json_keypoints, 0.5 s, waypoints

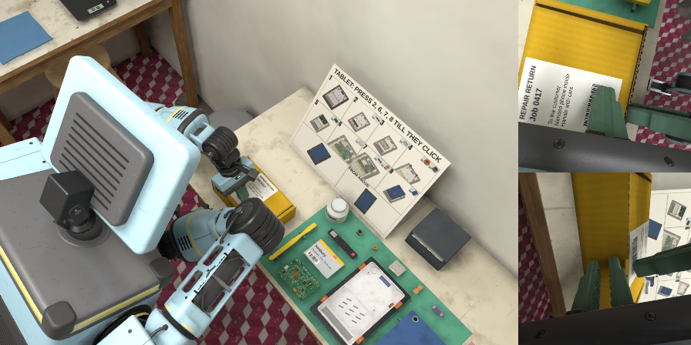R 444 1 44, 90 4 -43, 42 17 89, 12. L 495 -13 78, 3 -43 -90, -100 0 -3, 0. Base. Camera 146 -500 1261, 32 39 -86, 77 -64 0
{"right": {"points": [335.8, -4.4, 95.4, 437.4, -2.2, 29.5, 450.9, 3.2, 58.4]}, "left": {"points": [492.2, 37.6, 186.5, 485.5, -13.4, 77.7, 505.5, -13.5, 78.3]}, "base": [0.0, 0.0, 0.000]}

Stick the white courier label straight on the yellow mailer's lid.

{"right": {"points": [338.4, -4.8, 94.1, 439.8, -2.6, 28.1, 453.1, 2.6, 56.2]}, "left": {"points": [479.0, 37.2, 183.2, 470.7, -13.6, 74.4, 490.9, -13.7, 74.7]}, "base": [-0.1, 0.1, 0.000]}
